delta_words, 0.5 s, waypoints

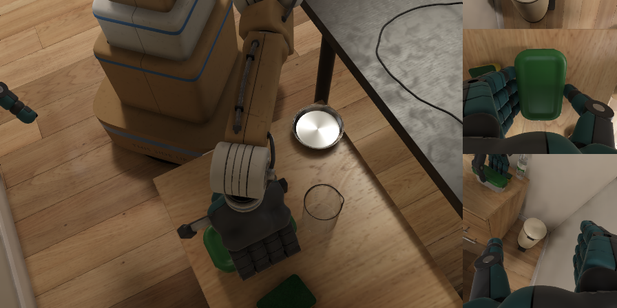R -515 698 412, 41 55 -73, -64 -41 -66, 156, tips 0 -96 181, 43 93 184, 14 93 184, -14 93 184, -43 93 184. L -41 862 267, 0 100 -2, -45 2 89, 91, tips 0 61 180, 43 -56 183, 14 -56 183, -14 -56 183, -43 -56 183. Camera 934, -8 89 45, 100 9 0

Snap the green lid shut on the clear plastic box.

R right 0 L down 16 away 2 tipaway 0 close 15t500468497i500514499m500514499r500514499l500514499
